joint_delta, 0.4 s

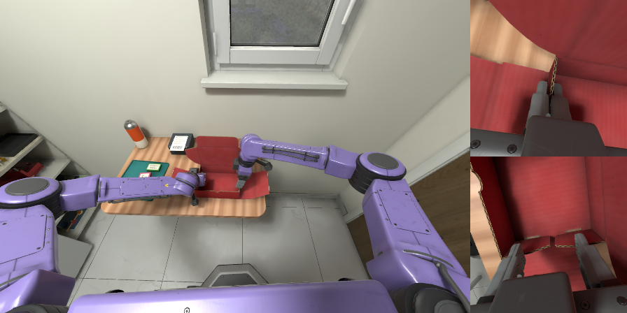R joints 82 29 83 92 -69 -84 3, 500 -39 74, 1 18 -98, 100 -9 -1, 66. L joints 84 45 64 112 -138 -64 109, 548 147 35, 67 -7 -74, -10 -100 0, 6. Torso joints 723. Base. Camera 121 -3 676, 64 -3 -77, -4 -100 0

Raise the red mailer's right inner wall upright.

R552456470473550422564507 L498493497484511511490494 B500500500
